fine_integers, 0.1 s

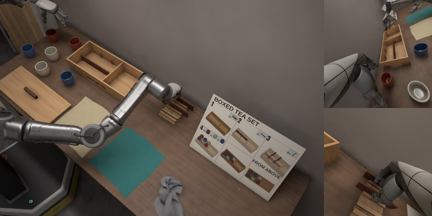R 786 -533 72, 0 0 -100, 98 20 0, 30, tips 15 27 134, 26 74 136, 7 74 135, -11 43 71. L 599 219 204, 0 0 -100, -64 77 0, 104, tips 9 10 133, 25 -112 135, 6 -113 135, -11 -113 131. Base. Camera 181 -1182 1300, 36 43 -83, 75 -66 -2
78581,-53253,7195,-19896,-24269,51,3028,1472,2724,13417,2584,7356,13553,650,7389,13508,-1076,4318,7105,59908,21946,20366,-10691,29528,-51,10370,876,995,13308,2488,-11244,13485,650,-11259,13530,-1132,-11323,13129,0,0,0

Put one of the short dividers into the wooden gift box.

78551,-53052,7258,-19894,-24273,50,3023,1424,2652,13415,2581,7404,13551,648,7394,13505,-1076,4342,7039,59902,21955,20362,-10691,29531,-64,10370,876,995,13308,2488,-11244,13485,650,-11259,13530,-1132,-11323,13129,0,0,0
